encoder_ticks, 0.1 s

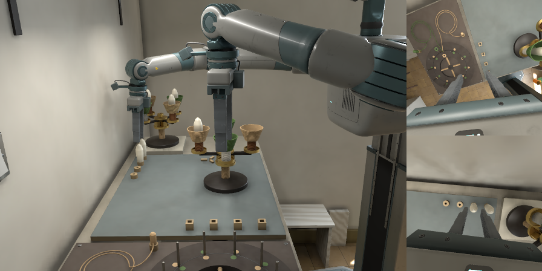R joints 92 27 -95 55 -89 84 -137, 805 -277 132, 8 -2 -100, -26 -97 0, 39. L joints 103 49 -84 100 -79 104 -148, 594 299 294, 0 0 -100, -37 -93 0, 70. Torso joints 741. Base. Camera 760 1056 564, -15 -94 -31, -99 16 -3
3095,2352,962,2677,1033,3001,495,39,3220,2603,1095,3191,1152,3232,364,70,741,0,0,2048

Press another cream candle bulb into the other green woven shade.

3094,2353,961,2679,1030,2997,496,39,3220,2603,1094,3190,1152,3232,364,70,741,0,0,2048
